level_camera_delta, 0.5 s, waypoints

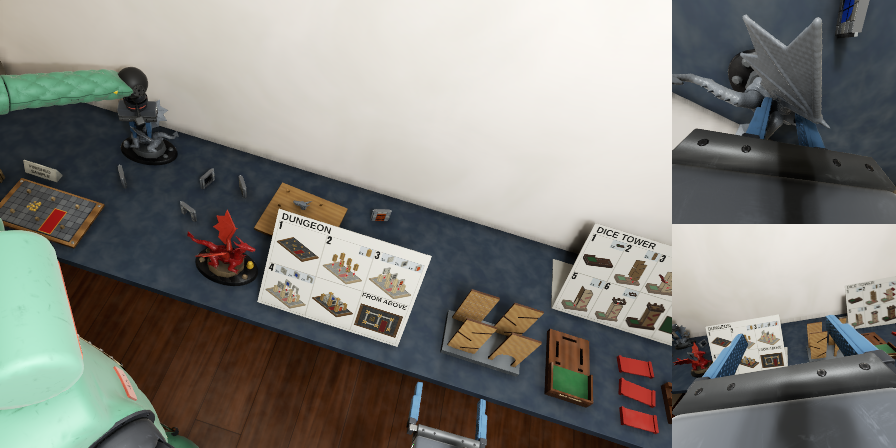R 346 966 308, 25 7 97, 97 -4 -24, 110. L -463 1298 1233, -2 100 -1, -99 -2 -11, 34. Base. Camera 2187, 11 81 58, 99 -13 0

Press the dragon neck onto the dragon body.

R500500500500500500500 L507412499492488499518 B500500500
